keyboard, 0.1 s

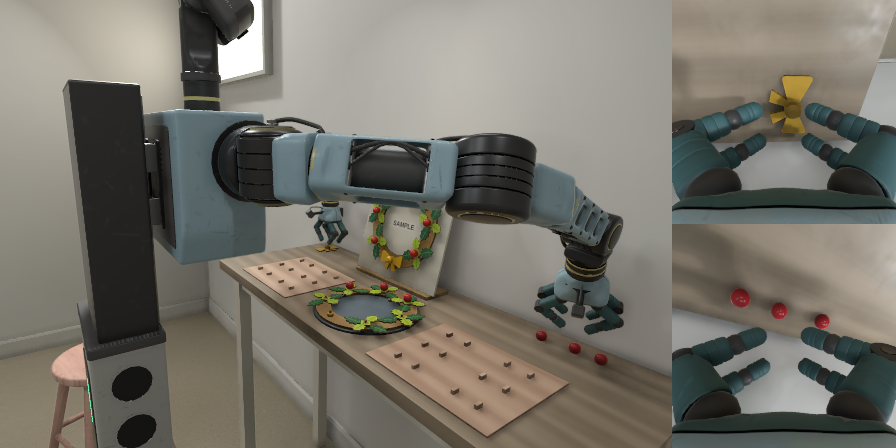R 455 350 723, 20 92 34, -85 -1 52, 29, tips 19 -23 109, 19 23 109, -19 22 109, -19 -22 109. L -15 377 1380, 0 100 -1, -54 1 84, 36, tips 19 26 110, 19 -26 111, -19 -26 110, -19 26 111. Base. Camera 397, 0 22 98, 100 -1 0

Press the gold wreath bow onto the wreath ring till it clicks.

R> d8 f5 s5 e2 L> f1
